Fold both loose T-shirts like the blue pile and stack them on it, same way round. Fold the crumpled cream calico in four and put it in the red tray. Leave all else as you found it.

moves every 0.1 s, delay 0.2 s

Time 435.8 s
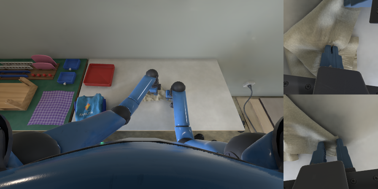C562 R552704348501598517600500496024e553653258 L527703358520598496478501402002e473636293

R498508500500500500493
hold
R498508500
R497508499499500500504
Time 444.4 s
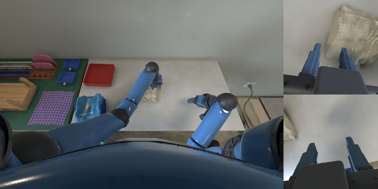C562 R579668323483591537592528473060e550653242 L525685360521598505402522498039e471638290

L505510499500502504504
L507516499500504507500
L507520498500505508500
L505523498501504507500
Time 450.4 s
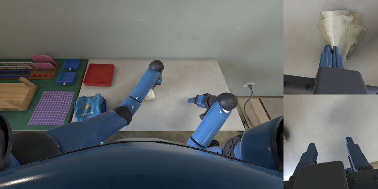C562 R579668323483591537592528473060e550653242 L516682360495600505400495502004e475636291

hold
hold
hold
hold
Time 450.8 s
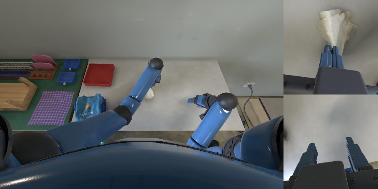C562 R579668323483591537592528473060e550653242 L514679360493600505400493500004e475635292

hold
L498491501501499500500
L495480502503498499500
L492471504505497498500
L489466505506496498500
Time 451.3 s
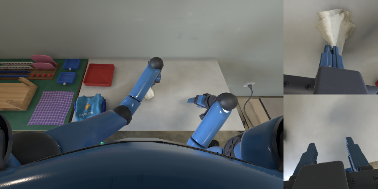C562 R579668323483591537592528473060e550653242 L513676361493600506400493499004e475635292

L486469507507495497500
L485477508508493497500
L484484509507490497500
L482488511504488497500
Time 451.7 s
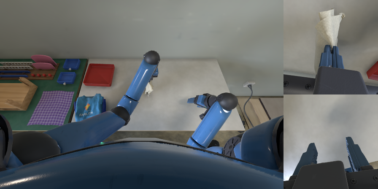C562 R579668323483591537592528473060e550653243 L508663363497599516400498492004e472637291

L481490513503487497500
L480491516502486497500
L478492517502486497500
L477493517502486497500
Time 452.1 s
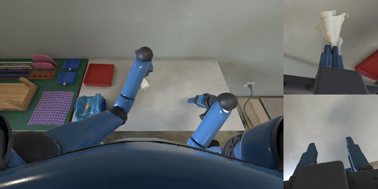C562 R579668323483591537592528473060e550653243 L500658368498598522404504474004e469637292

L476493518502486498500
L475494518501486498500
L475496518502486497500
L474497518504486497500
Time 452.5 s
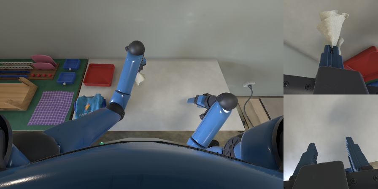C562 R579668323483591537592528473060e550653243 L490655376497597524412509454004e466636296

L473497518505486496500
L472497517504487495500
L471498517504487495500
L470498517505487495500
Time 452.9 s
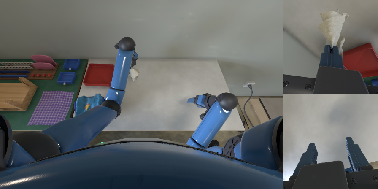C562 R579668323483591537592528473060e550653242 L478654384497596528424516437003e461635300

L469498518505487494500
L468499518505487494500
L467499517505487494500
L466499517504487494500
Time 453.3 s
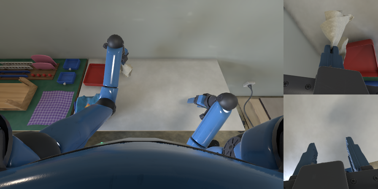C562 R579668323483591537592528473060e550653242 L465653392499594534440527424003e455634302

L465498517504487494500
L465499516505488495500
L465499515505487495500
L465498514505487494500
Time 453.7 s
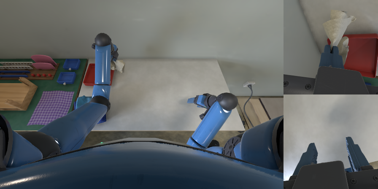C562 R579668323483591537592528473060e550653242 L451653399501592539457535417003e448633304

L465499513504489495500
L465500512504491496500
L466500512504493496500
L465501511504493496500
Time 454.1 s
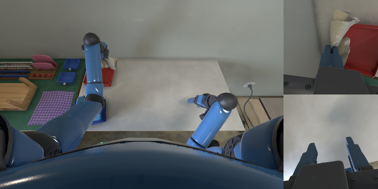C562 R579668323483591537592528473060e550653243 L434653406500589546477545413003e441632306

L464501510504493496500
L465502508503493497500
L472501507503495497500
L480500505502496498500
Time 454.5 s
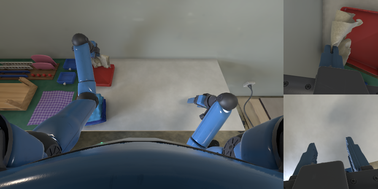C562 R579668323483591537592528473060e550653242 L418654411501586551490550414003e434630307

L490500502
hold
hold
hold
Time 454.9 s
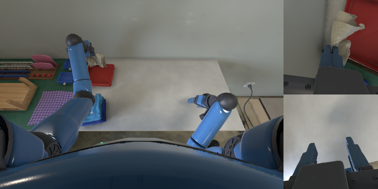C562 R579668323483591537592528473060e551653242 L411654413500585553495552415003e430628308

hold
hold
hold
hold
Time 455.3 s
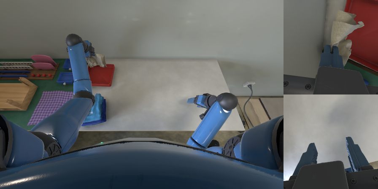C562 R579668323483591537592528473060e550653242 L411654413500585553495552415003e429628308

hold
hold
hold
hold
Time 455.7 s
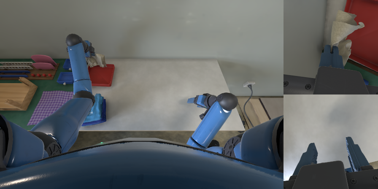C562 R579668323483591537592528473060e550653242 L411654413500585553495552415003e429628308

hold
hold
L500500494499500500500
L499500488498500500500
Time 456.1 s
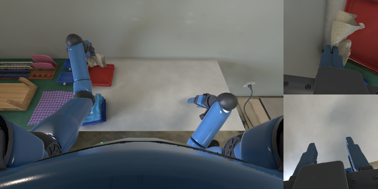C562 R579668323483591537592528473060e550653242 L411654413500585553495552415003e430628308

L499502483496500499500
L499503480495500499500
L499505479495500500500
L499507479495500500500
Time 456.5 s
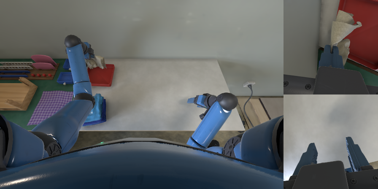C562 R579668323483591537592528473060e550653242 L411654407501587549495549413003e429630306

L499507482495500500500
L499508483494500500500
L500511484495500500500
L500515485496500500500
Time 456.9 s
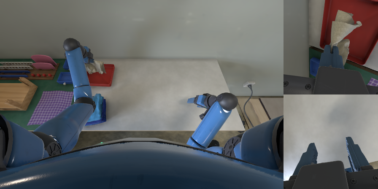C562 R579668323483591537592528473060e550653243 L410658399501591542495542409003e430633302

L500518488495500500500
L499518492496500500500
L500519495498500500500
L500519498
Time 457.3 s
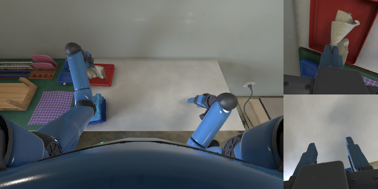C562 R579668323483591537592528473060e550653243 L410664393501593535495535407003e430635299

L500516500
L500511500
hold
hold
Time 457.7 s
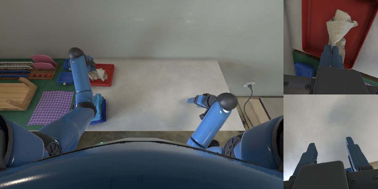C562 R579668323483591537592528473060e550653242 L410672392501594534495534406003e431637297

hold
L500500500
hold
hold
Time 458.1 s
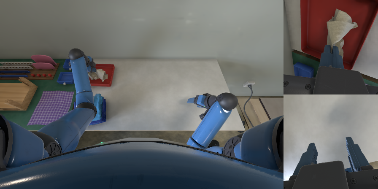C562 R579668323483591537592528473060e550653242 L410673392501594535495535406003e431637297

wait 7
L500495499499499500500
L500490497
L500488495498500500500
L499490491
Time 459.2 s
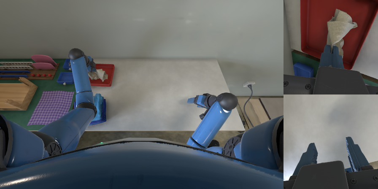C562 R579668323483591537592528473060e550653242 L410673392501594534495534406003e431637297

L499494486498500500500
L499499483498500500500
L499506489
L500512499
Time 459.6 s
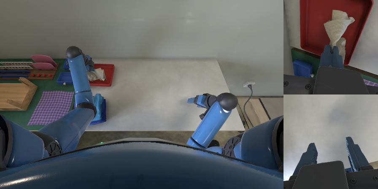C562 R579668323483591537592528473060e550653242 L410668388500595532495532405003e431637296

L501514506
L501512510501500500500
L501509514
L501507517502500500500
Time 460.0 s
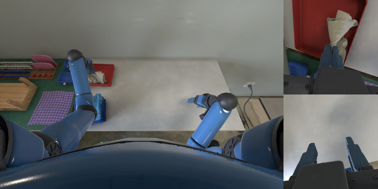C562 R579668323483591537592528473060e550653243 L410672386501595531495531405003e431639295

L501506518503499500500
L501508516503499500500
L501509515503500500500
L501510514503500500500
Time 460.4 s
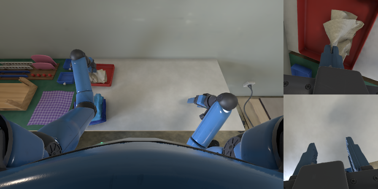C562 R579668323483591537592528473060e550653242 L410676393500594533495533406003e431636298

L501511514503500500500
L501511513503500500500
L501509510503500500500
L500507507
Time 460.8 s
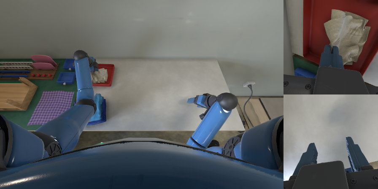C562 R579668323483591537592528473060e550653242 L411681400500593537496537407003e431634301

L500503503501500500500
L500500500501500500500
hold
hold
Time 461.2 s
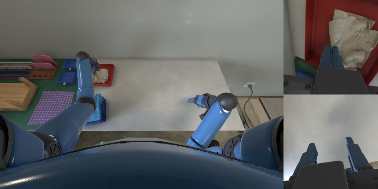C562 R579668323483591537592528473060e550653242 L411684403501592540495540408003e430633302

L500502503
L500505506501500500500
L500508508502500500500
L500510509503500500500
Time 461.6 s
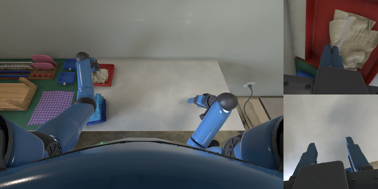C562 R579668323483591537592528473060e550653243 L411685404501591540495540409003e430633303

L501511510504500501500
L501511510504500501500
L500511510503500500500
L500511509503500500500
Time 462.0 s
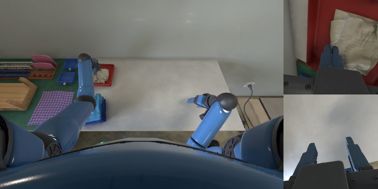C562 R579668323483591537592528473060e550653242 L411689408500590544495544410003e430631304

L500512508503500500500
L500512508
L500512508502500500500
L501512507503500500500
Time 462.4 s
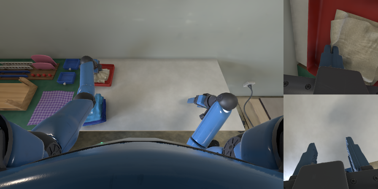C562 R579668323483591537592528473060e550653242 L411694412500588548495548412003e430629307

L500510505
L500507503
L500503502501500500500
hold
